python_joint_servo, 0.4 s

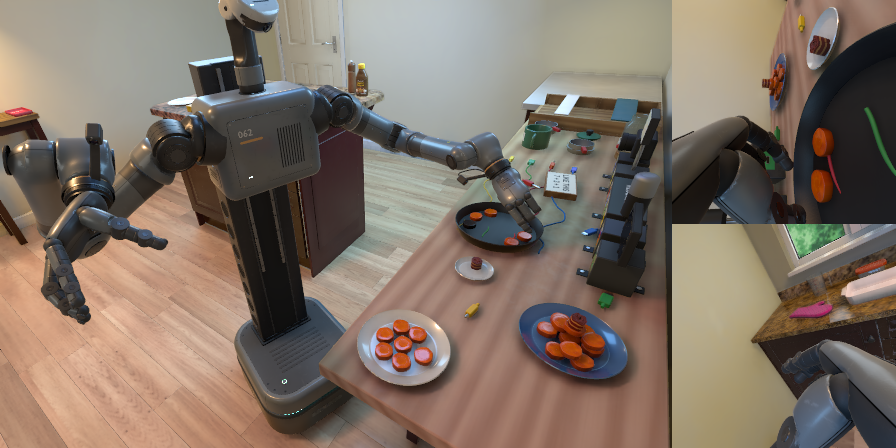R joints -11 54 48 131 -126 76 -85, 488 -390 292, 78 43 -46, 44 -89 -9, 96, tips 17 -13 122, 29 106 123, 6 107 125, -18 107 121. L joints -9 57 7 115 48 -44 -35, 570 463 57, 49 41 -77, -73 67 -11, 23, tips 17 -19 124, 26 -73 125, 6 -44 75, -13 -40 66. Torso joints 619. Camera 953 -345 576, -71 44 -54, 56 82 -7
right.servo_j([-0.188, 0.934, 0.835, 2.287, -2.192, 1.330, -1.486])
right.gripper.move(0.096)
right.move_thumb(0.017, -0.013, 0.122)
right.move_index(0.029, 0.106, 0.123)
right.move_middle(0.006, 0.107, 0.125)
right.move_ring(-0.018, 0.107, 0.121)
left.servo_j([-0.164, 1.002, 0.123, 2.012, 0.839, -0.775, -0.617])
left.gripper.move(0.023)
left.move_thumb(0.017, -0.019, 0.124)
left.move_index(0.026, -0.073, 0.125)
left.move_middle(0.006, -0.044, 0.075)
left.move_ring(-0.013, -0.040, 0.066)
torso.move(0.619)

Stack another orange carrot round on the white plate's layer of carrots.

left.servo_j([-0.167, 0.979, 0.095, 1.990, 0.814, -0.744, -0.628])
left.gripper.move(0.026)
left.move_thumb(0.017, -0.017, 0.124)
left.move_index(0.026, -0.076, 0.125)
left.move_middle(0.006, -0.044, 0.074)
